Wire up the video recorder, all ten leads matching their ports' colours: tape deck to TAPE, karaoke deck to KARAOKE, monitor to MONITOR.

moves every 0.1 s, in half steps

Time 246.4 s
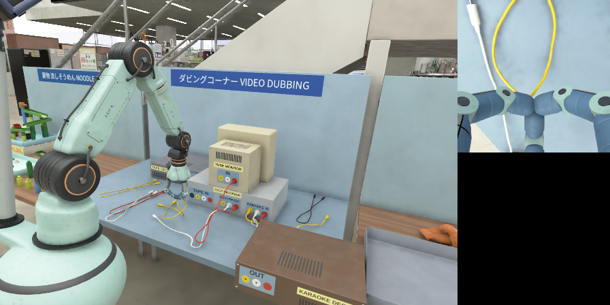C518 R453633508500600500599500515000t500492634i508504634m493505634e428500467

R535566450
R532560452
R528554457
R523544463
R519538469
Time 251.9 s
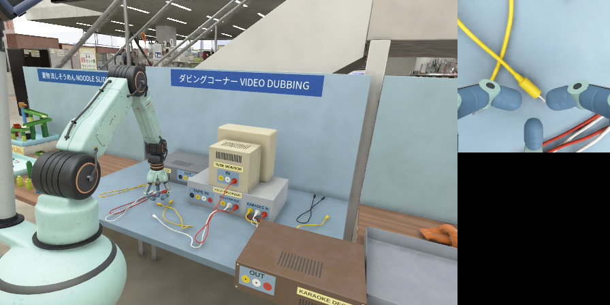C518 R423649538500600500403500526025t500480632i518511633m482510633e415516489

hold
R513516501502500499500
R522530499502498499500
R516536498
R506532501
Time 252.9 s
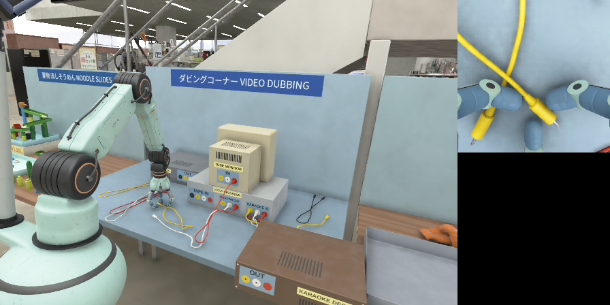C518 R426658538500600501403500525025t500480632i517511632m482510632e418522493

hold
Rt500504500m504498500
Rt500504500i496498500m504498500
Ri499499501m504498501
Rt500504500i501500500m499500500
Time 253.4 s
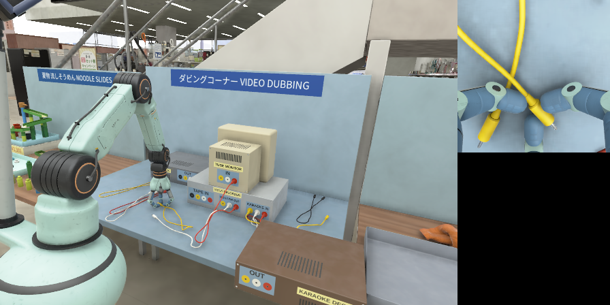C518 R426658538500600501403500525015t500485632i513508632m486508632e418522493

Rt500504500
Rt500504500
Rt500501499i497498499m503498499
Rt500503497i493495496m508496496
Rt500506495i489493493m512493493
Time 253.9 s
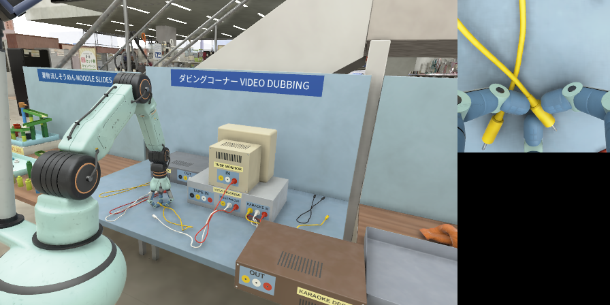C518 R426658538500600501403500525012t500488631i513508632m488507631e418522493

Ri489493493m511494493
Rt500506496i489494493
Rt500506497
hold
Ri489494493
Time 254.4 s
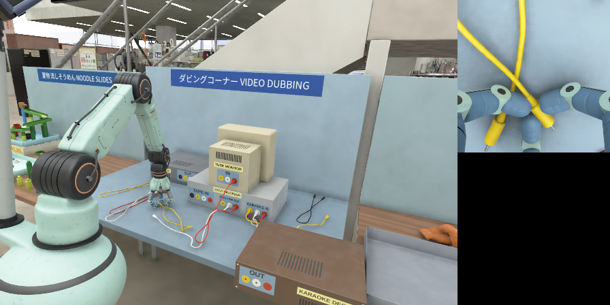C518 R426659538500600500403500525007t500489631i512507631m490503630e418522493

Rt500506496m509498494
R497500500
R497492500
R499482498
R500462497503504500500i489493493
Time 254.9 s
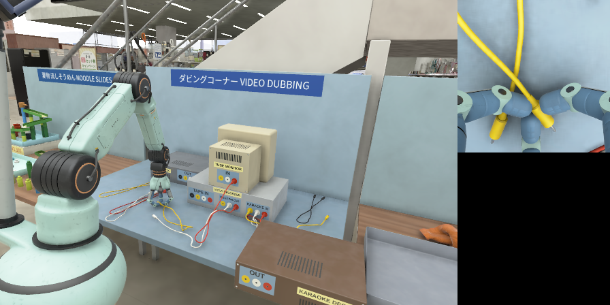C518 R426657538500600501403500525007t500490630i512507631m490503630e417521492

R506444495508512501500
R526432488517526503500
R546430479522540503500
R565446470526552506500
R577470463528560507500
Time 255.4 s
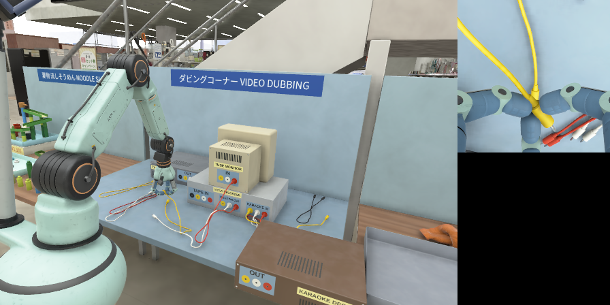C518 R433641535500599515412493547007t500490630i512507631m490503630e421506479

R583488461523562501500
R584496463517560493500
R571500468515552489500
R559502472513544491500
R554502473513540491500
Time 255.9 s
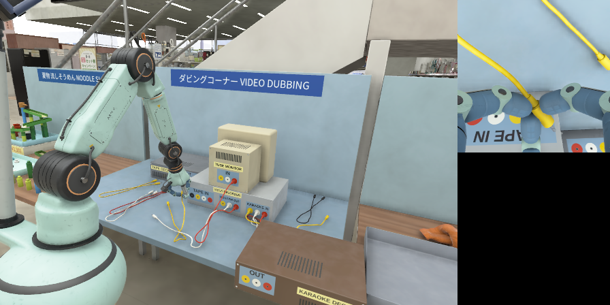C518 R456639526517594531450481584007t500490630i512507631m490503630e427503472

R564504468516546491500
R579504462520554493500
R589508462516558488500
R590516461509558481500
R582532473503548478500
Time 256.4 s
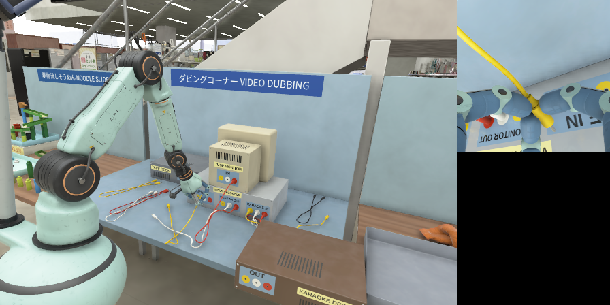C518 R475640518538587531488472595007t500490630i512507631m490503630e433506472

R574546486503540480500
R560546501502528486500
R544540510501518492500
R529530513501510494500
R519518509
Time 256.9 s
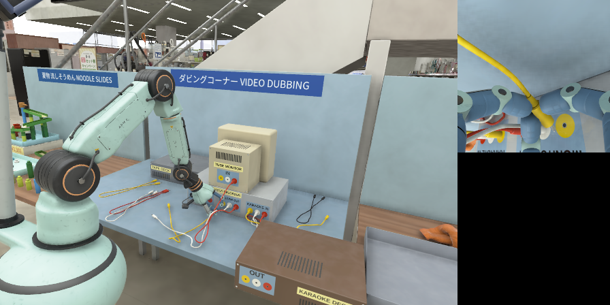C518 R493650516556581519511469594007t500490630i512507631m490503630e441519480

R511508505
R504504502
hold
hold
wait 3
R498498501
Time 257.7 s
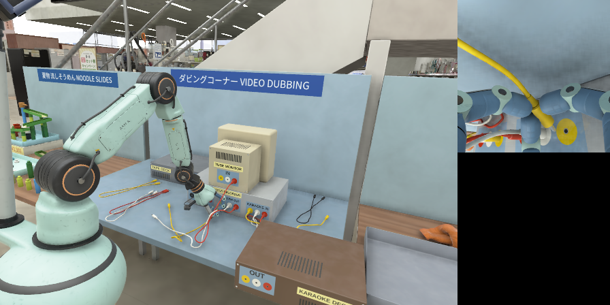C518 R495652517557580519512469594007t500490630i512507631m490503630e441520481

hold
hold
hold
R501500509500498500500
R504502519500496500500
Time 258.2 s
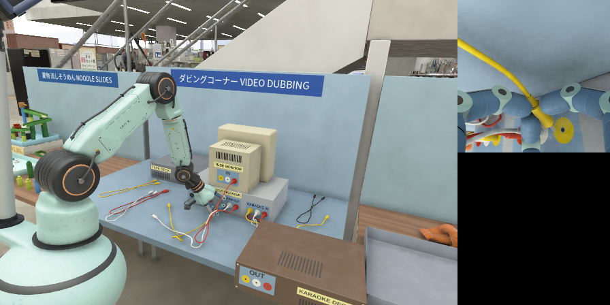C518 R495651518557580520511469594007t500490630i512507631m490503630e441520481

R511502522
R516502518
R513502511
hold
hold
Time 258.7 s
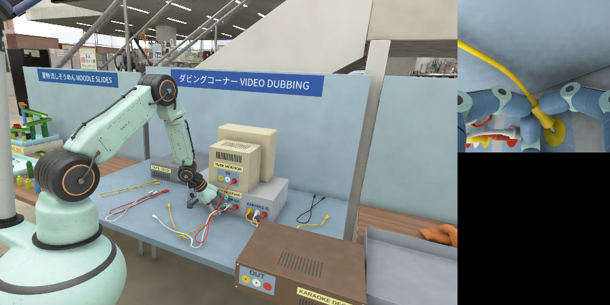C518 R497652521556580520510469595007t500490630i513507631m490502629e442522482

R501498502506496495500
R501494502516492491500
R501490502521482487500
R502486499519472486500
R502482499520466483500
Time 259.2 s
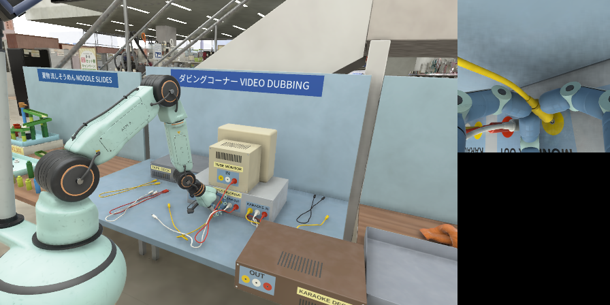C518 R497650521559572537495458591007t500490630i513507632m491501630e445522480

R503482500520464483500
R504482502520464483500
R505482504519468486500
R504488505513480491500
hold
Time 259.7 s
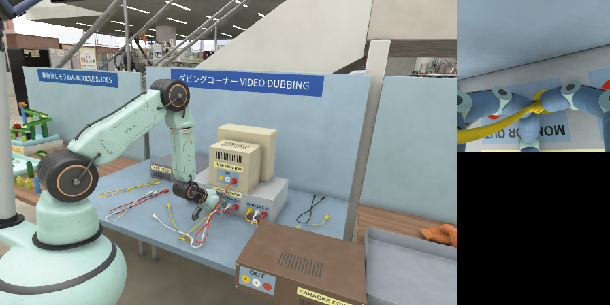C518 R498646521554557562466448578007t500490629i514507633m491500629e453525475

hold
R501498504502498499500
hold
hold
R502500503t500507497i484492489m510499495
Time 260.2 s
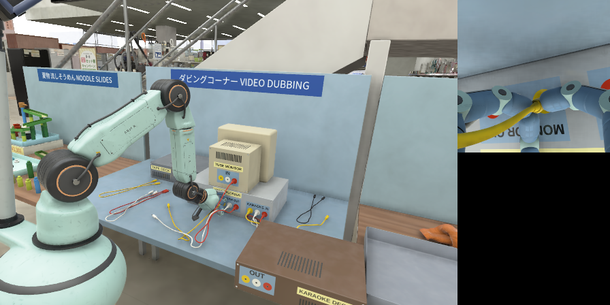C518 R498646522553557563464448577007t500490629i514507633m491500629e453526475

R505502504t500510495i481490486m513497492
R507502510i481490485m513497491
R508502514t500510494
R510500517
R511500519
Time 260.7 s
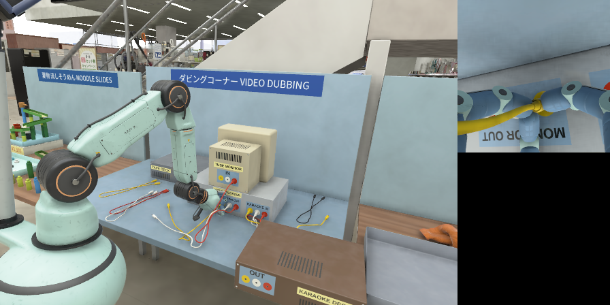C518 R498647523553557563464448577006t500490630i514508633m492500629e454526475

hold
R507498512
hold
hold
R510500520503502500500
R513500525
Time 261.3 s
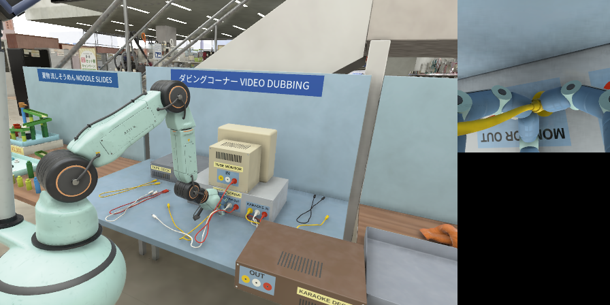C518 R499647523553557563465447577007t500490630i514507633m492499628e454526476

R510500520
R508500514m512496492
R506500508t500506497i485493490m507499496
R505500506t500497501i495499496m497505501
R502500503t500491503i503503500m490509504
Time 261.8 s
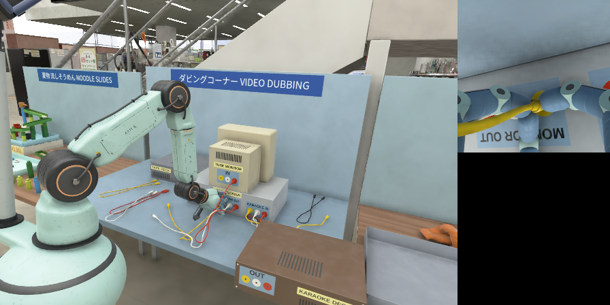C518 R499647523553556563465447577008t500488629i514506632m491501629e454526476

R500500500t500490503i504504500m489510504
R499494496t500491503i504505500m492508503
R500484493498502501500t500497501i502502500m494508503
R503468490492510506500m495507503
R502456489483520515500t500501500
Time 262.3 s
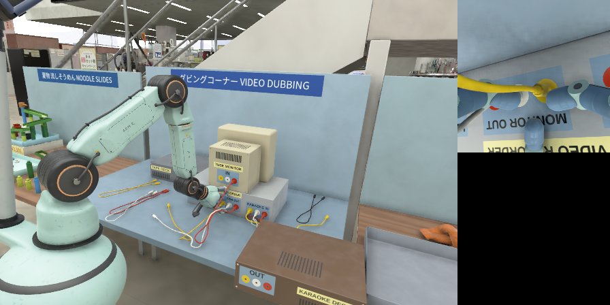C518 R499642521555560558471449581026t500478633i518510632m482511632e451522474

R495450486480532527500
R487450485483538537500
R483456487489540543500m501499500
R487466492495534541500m502498499
R493480498499520526500m502497499
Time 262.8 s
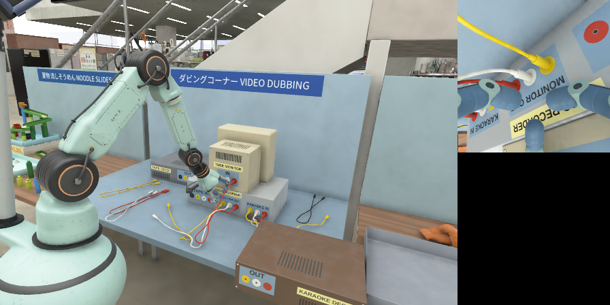C518 R496632518545582535513455588026t500479633i518510632m481512633e439505467

hold
hold
R478504497496492505500
R451506494493484508500
R424508494486472508500
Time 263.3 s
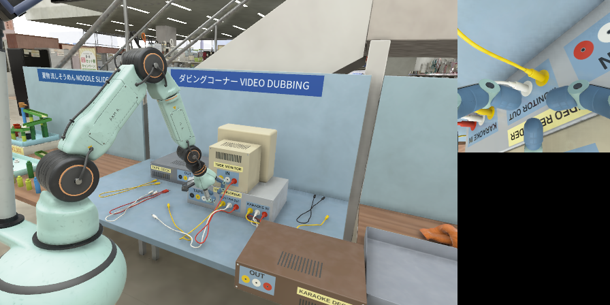C518 R490632517540585535511458590025t500479633i518510632m482510633e437503465

R405510492479460505500
R400510492477454502500
R398510493478450501500
R402508495473448510500
R406508494467446519500
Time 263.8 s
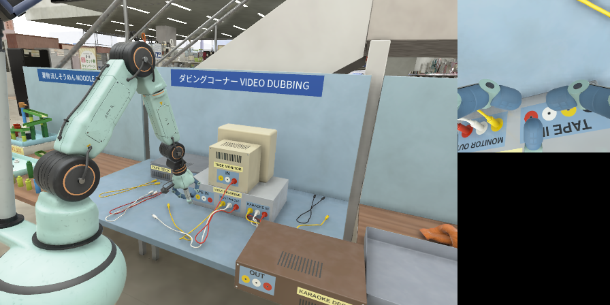C518 R461636514519594527468480593025t500479633i518510632m482510633e428499466

R408506496472446516500
R407506498480444507500
R406510497482444503500
R405514495480442503500
R409524494476444505500
